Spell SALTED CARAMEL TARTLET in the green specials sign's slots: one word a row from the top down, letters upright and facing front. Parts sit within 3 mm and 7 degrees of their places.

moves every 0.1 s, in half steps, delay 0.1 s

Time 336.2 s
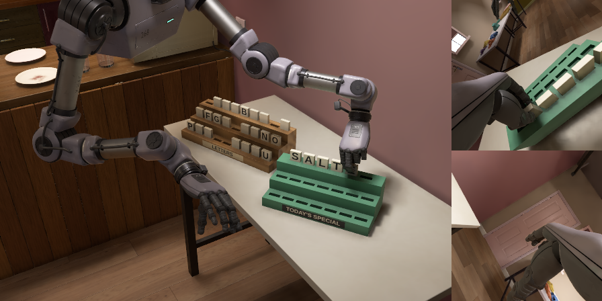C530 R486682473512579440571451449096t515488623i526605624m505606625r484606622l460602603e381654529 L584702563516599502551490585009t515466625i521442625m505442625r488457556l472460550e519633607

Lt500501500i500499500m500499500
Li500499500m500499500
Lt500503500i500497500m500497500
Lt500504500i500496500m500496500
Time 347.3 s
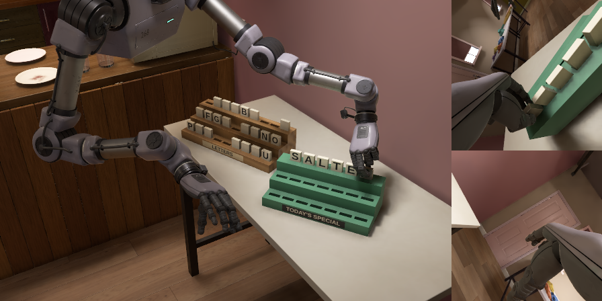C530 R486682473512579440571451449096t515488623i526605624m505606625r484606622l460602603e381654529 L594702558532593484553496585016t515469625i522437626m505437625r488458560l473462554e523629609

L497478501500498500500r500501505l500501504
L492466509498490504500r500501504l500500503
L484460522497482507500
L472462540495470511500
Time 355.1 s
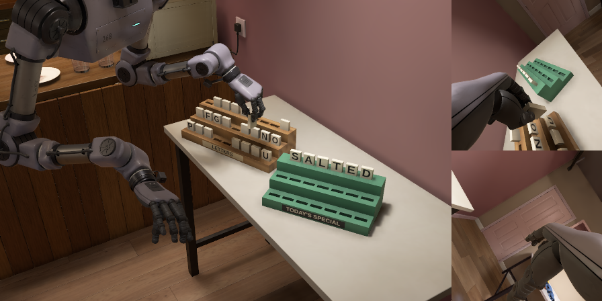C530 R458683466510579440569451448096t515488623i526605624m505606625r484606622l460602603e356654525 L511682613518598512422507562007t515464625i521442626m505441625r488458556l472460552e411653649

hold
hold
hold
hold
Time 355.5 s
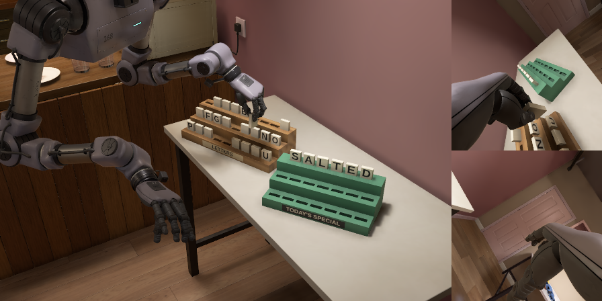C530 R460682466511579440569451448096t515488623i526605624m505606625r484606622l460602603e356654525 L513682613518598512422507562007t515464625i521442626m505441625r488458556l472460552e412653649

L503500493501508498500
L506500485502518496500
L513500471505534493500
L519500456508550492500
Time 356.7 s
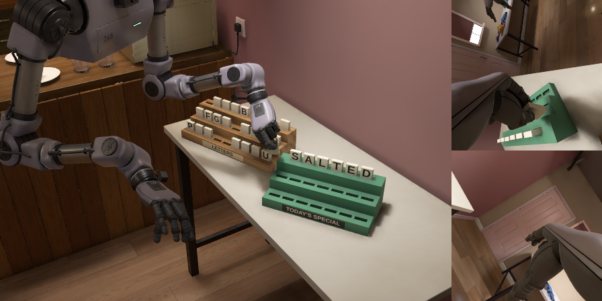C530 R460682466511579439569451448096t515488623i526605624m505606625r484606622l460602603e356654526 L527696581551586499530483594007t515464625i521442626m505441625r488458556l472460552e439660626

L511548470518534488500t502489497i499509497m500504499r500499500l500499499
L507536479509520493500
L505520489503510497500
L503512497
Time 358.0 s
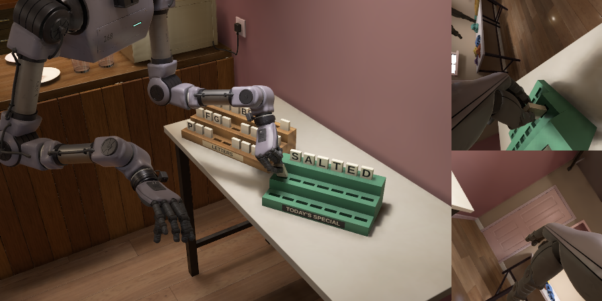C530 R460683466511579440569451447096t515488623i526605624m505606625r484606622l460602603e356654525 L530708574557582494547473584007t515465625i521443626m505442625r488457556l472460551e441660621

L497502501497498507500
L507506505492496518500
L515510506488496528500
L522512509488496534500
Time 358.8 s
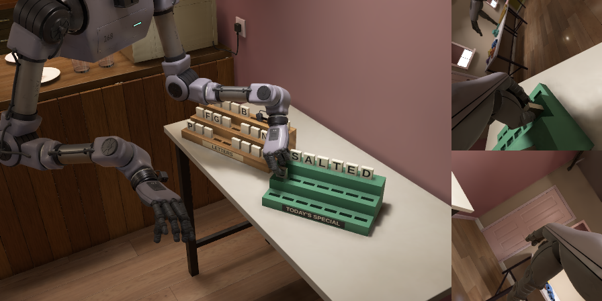C530 R460682466511579440569451448096t515488623i526605624m505606625r484606622l460602603e356654525 L533711576534593488548494588007t515465625i521443626m505442625r488457556l472460551e456659629

hold
Lt501491497i500505498m500502499
Lt500497499i500502499m500501499
Lt500501500i500499500m500499500
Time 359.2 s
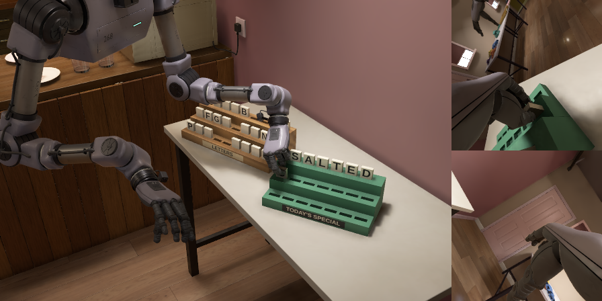C530 R460682466511579440569451448096t515488623i526605624m505606625r484606622l460602603e356654525 L533711576534593488548494588008t515465625i521442626m505442625r488457556l472460551e456659629

hold
Lt500501500m500499500
Lt500501500i500499500m500499500
Lt500503500i500497500m500497500
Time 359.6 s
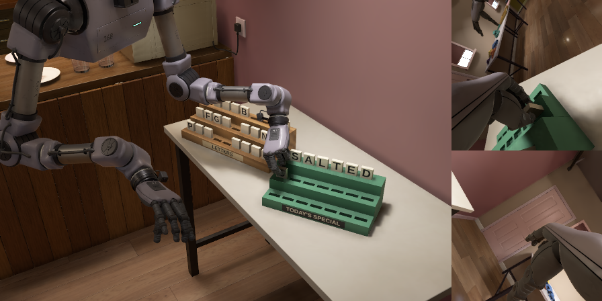C530 R460682466511579440569451447096t515488623i526605624m505606625r484606622l460602603e356654525 L533711576534593488548494588011t515467625i521441626m505440625r488457556l472460551e456659629

Lt500503500i501495500m500496500r500501503l500501502
Lt500502500m500498500r500501505l501502505
Lt500500499i500498500r500501505l501503505
L500498500i500500499r500501505l500502505
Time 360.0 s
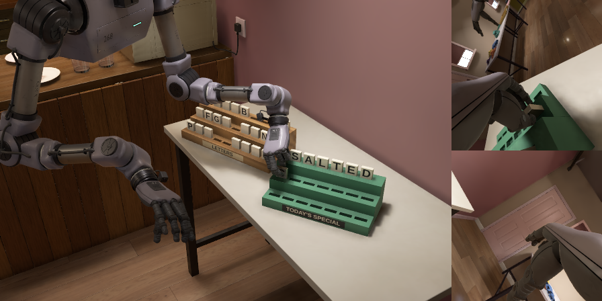C530 R460682466511579440569451447096t515488623i526605624m505606625r484606622l460602603e356654525 L533711576534593488548494588018t515470625i522437626m505437625r488458560l473462555e456659629

L499488502r500501505l500500504
L498474506499496502500r500501504l500500503
L491456520498486506500
L483442539495472511500
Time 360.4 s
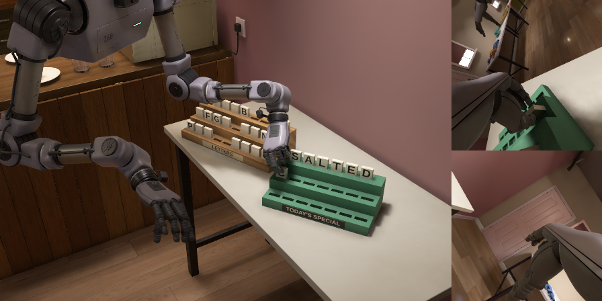C530 R460682466511579440569451448096t515488623i526605624m505606625r484606622l460602603e356654525 L532706577533594489544495590017t515469624i522437625m505437625r489460566l473463559e455659631

L473434563493454517500
L465434583493438521500
L456440603494424524500
L449454613494414524500
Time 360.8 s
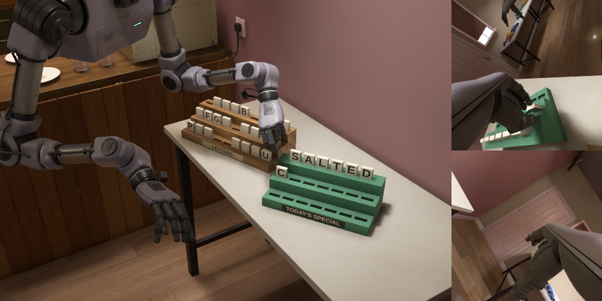C530 R460682466511579440569451447096t515488623i526605624m505606625r484606622l460602603e356654525 L525693594523597496505503600017t515469624i522437625m505437625r489460566l473463559e446658654

L447472619497408523500
L445486622499404522500
L446496621506406518500
L446500621509406515500
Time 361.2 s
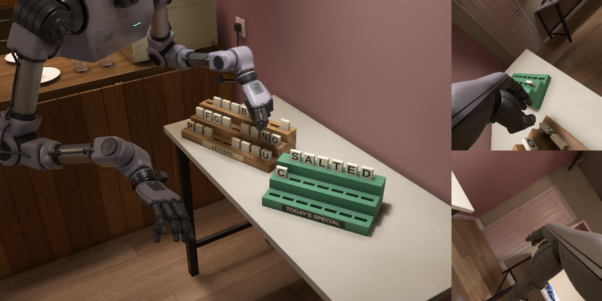C530 R460683466511579440569451447096t515488623i526605624m505606625r484606622l460602603e356654525 L513689618507600506443499582017t515469624i522437625m505437625r489460566l473463559e431644682

L445502622514402513500
L447500623518404510500
L448500621524406506500
L448502628529404504500
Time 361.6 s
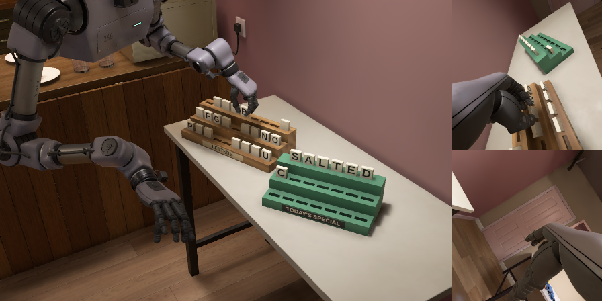C530 R460682466511579440569451447096t515488623i526605624m505606625r484606622l460602603e356654525 L502689643491598517405487528017t515469624i522437625m505437625r489460566l473463559e420630694

L447504625532406503500
L447504625534408502500
L447506625538410499500
L450512618539416495500
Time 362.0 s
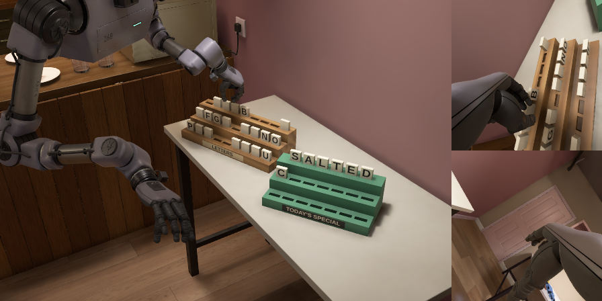C530 R460682466511579440569451447096t515488623i526605624m505606625r484606622l460602603e356654525 L490690669476593527409487462017t515469624i522437625m505437625r489460566l473463559e416625697

L458524597537430494500
L467532577532442496500
L478532551525460498500
L484528537516474498500
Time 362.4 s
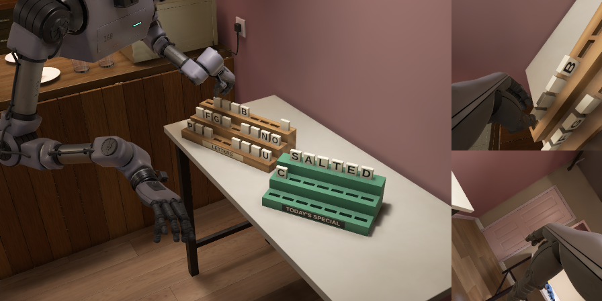C530 R460682466511579440569451448096t515488623i526605624m505606625r484606622l460602603e356654525 L483695685466588534432502427017t515469624i522437625m505437625r489460566l473463559e416629693

L491520522509488499500
L494512513
hold
L499502502
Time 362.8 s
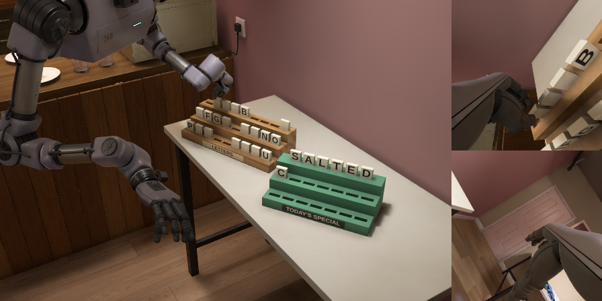C530 R460682466511579440569451447096t515488623i526605624m505606625r484606622l460602603e356654525 L482698688465587536436505423017t515469624i522437625m505437625r489460566l473463559e416631692

hold
hold
L500512500
L499522502
L500528500
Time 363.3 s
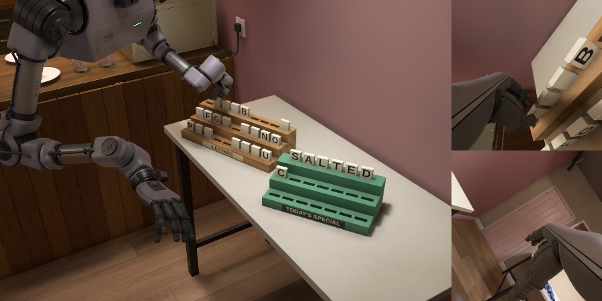C530 R460682466511579440569451448096t515488623i526605624m505606625r484606622l460602603e356654525 L481700688464586536436505423017t515469624i522437625m505437625r489460566l473463559e415632691

L500524500
L500514500
hold
hold
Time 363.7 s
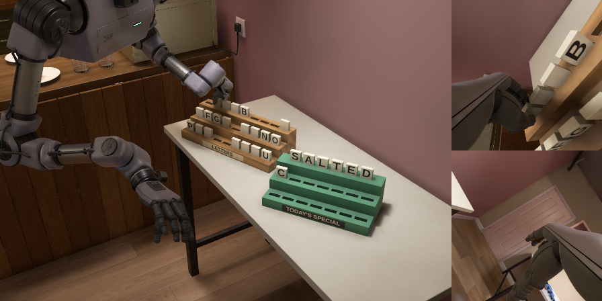C530 R460682466511579440569451447096t515488623i526605624m505606625r484606622l460602603e356654525 L481703688465586536436505423017t515469624i522437625m505437625r489460566l473463559e415634688

hold
Lt500497500i500502500m500504500
Lt500496500i500504500m500505500
Lt500496500m500505500
Lt500496500i500504500m500506500
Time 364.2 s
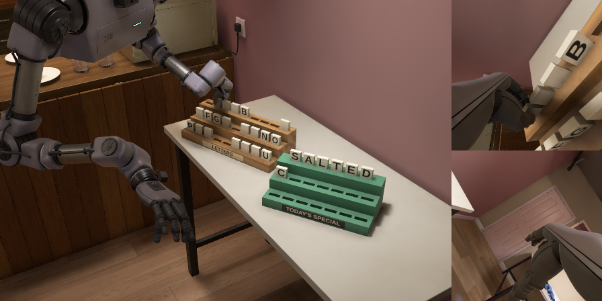C530 R460682466511579440569451447096t515488623i526605624m505606625r484606622l460602603e356654525 L482703688465586536436505423011t515466624i522440625m505441626r489460566l473463559e415634688

Lt500501500i500504500m500501499
Li500504500m500500499
Lt500497499i500500499m500503499
Lt501491498i500501499m500505499r500500499l500500499
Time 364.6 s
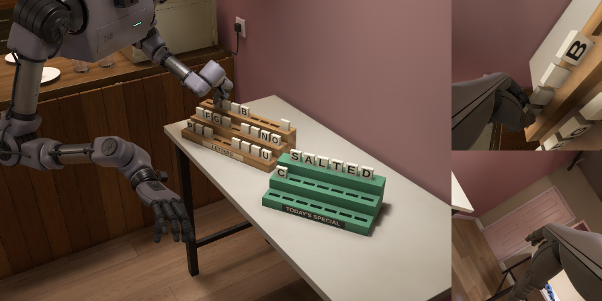C530 R460682466511579440569451447096t515488623i526605624m505606625r484606622l460602603e356654525 L482703688465586536436505423010t515468624i521443625m505443625r489460566l473463559e415634688

Lt501487497i500503499m500507498r500500497l500500497
hold
L500494500i500504499m500507497r500500497l500500497
L500484500r500500497
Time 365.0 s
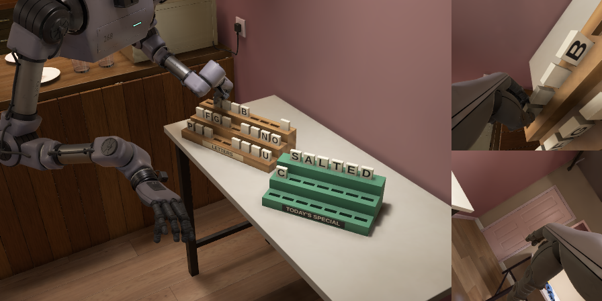C530 R460682466511579440569451448096t515488623i526605624m505606625r484606622l460602603e356654525 L481703688465586536436505423008t515465624i521442625m505443626r489460563l473463556e415633689

L500468500l500500498
L500452500r500500497l500499498
L504442495498502499500
L507440490496508500500t501490497r500499497l500499498
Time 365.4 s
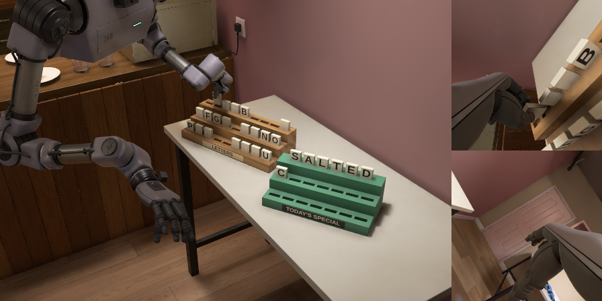C530 R460682466511579440569451447096t515488623i526605624m505606625r484606622l460602603e356654525 L482694688465587535436505424007t515465624i521442625m505443626r489460559l473462554e417628695

L513448475491518501500
L521462455485532500500
L532478431477548499500r500499499l500499499
L540490411470562498500
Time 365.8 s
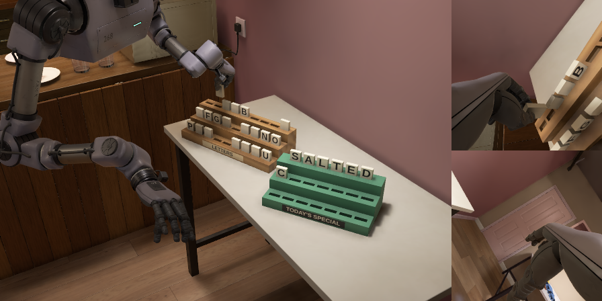C530 R460682466511579440569451448096t515488623i526605624m505606625r484606622l460602603e356654525 L486686679473590533421498439007t515465624i521442625m505443626r488458557l473461552e418622700

L546498398468574497500
L551500391472582495500
L553500386473588491500
L553500386479586489500
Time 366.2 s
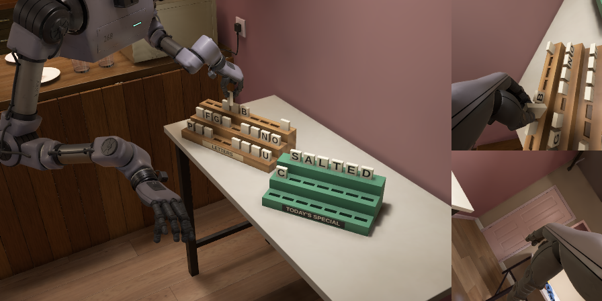C530 R460682466511579440569451448096t515488623i526605624m505606625r484606622l460602603e356654525 L497686657491597525401493491007t515465624i521442625m505444626r488458556l472461551e414625696

L554500384482588486500
L551500385487588484500
L552502388492588483500
L554502388495588481500
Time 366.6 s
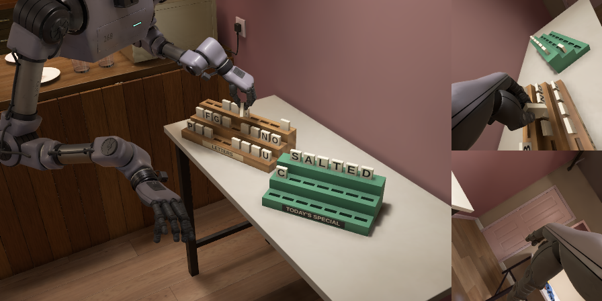C530 R460682466510579440569451447096t515488623i526605624m505606625r484606622l460602603e356654526 L508686634514598515414504551007t515465624i521442625m505444626r488458556l472461551e415636687

L554502388501584478500
L552500388506584476500
L553502386510584476500
L555502387515584474500
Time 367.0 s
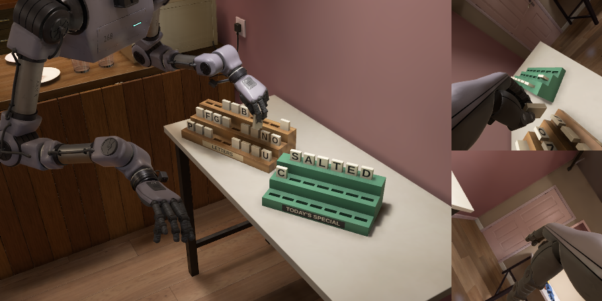C530 R460682466510579439569451448096t515488623i526605624m505606625r484606622l460602603e356654526 L520686611535594505458511590007t515465624i521442625m505444626r488458556l472461551e425649671

L555504387521584472500m500508496r500499499l500499499
L553504386524580469500
L553512386528578466500
L550524393529570467500
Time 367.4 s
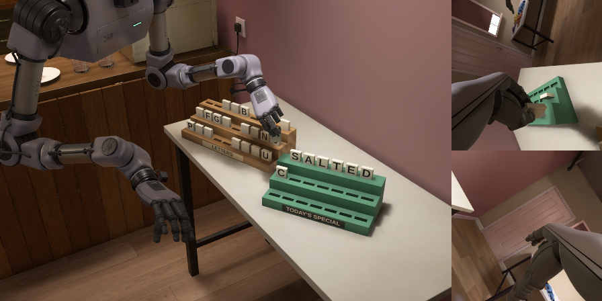C530 R460682466511579439569450448096t515488623i526605624m505606625r484606622l460602603e356654526 L532687588554584495515497599007t515465625i521442625m505444626r488457555l472460551e439660643

L543542405530562470500
L536556422526550474500
L522562449519534482500
L513562471512520488500
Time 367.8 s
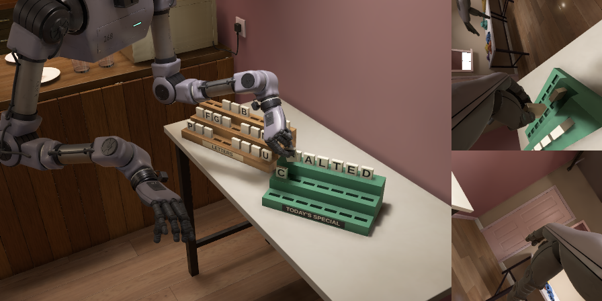C530 R460682466511579439569451448096t515488623i526605624m505606625r484606622l460602603e356654526 L540697571566574487546474585007t515465625i521442625m505444626r488457555l472460551e446660622

L506552487507508494500
L502540494
L501526498
L500516500
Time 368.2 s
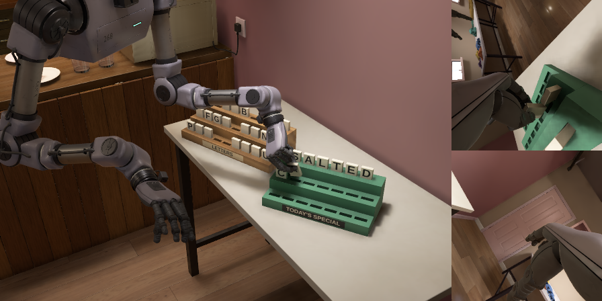C530 R460682466511579440569451448096t515488623i526605624m505606625r484606622l460602603e356654525 L540705569567573487548470582007t515465625i521442625m505444626r488457555l472460551e447659620

L499508502
hold
hold
L500510500505502498500
L498516499508504497500
